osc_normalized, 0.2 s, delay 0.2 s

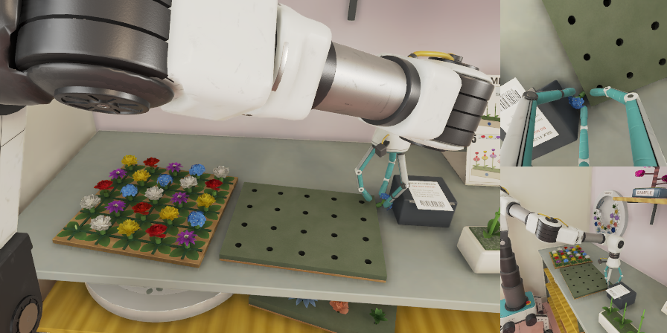R 569 -582 36, 0 0 -100, 86 52 0, 36, tips 0 -26 199, 19 11 199, -22 13 199. Base. Camera -250 -329 604, 85 7 -52, 9 -100 1

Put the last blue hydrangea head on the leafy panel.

[0.000, -0.001, 0.065, 0.000, 0.000, 0.000, 0.63, 0.000, 0.000, 0.000, 0.000, 0.000, 0.000, 0.000, 0.000, 0.000, 0.000, 0.000, 0.000]
